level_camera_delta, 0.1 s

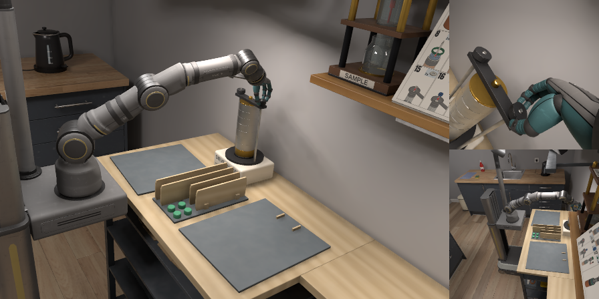R 173 494 1428, 13 98 16, 59 -20 78, 28, tips 13 18 104, 20 58 105, 5 58 105. Base. Camera 1663, 4 44 90, 100 -8 0

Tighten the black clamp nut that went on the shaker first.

R500499500500513500482t503529489i498488496m499488495 B500500500
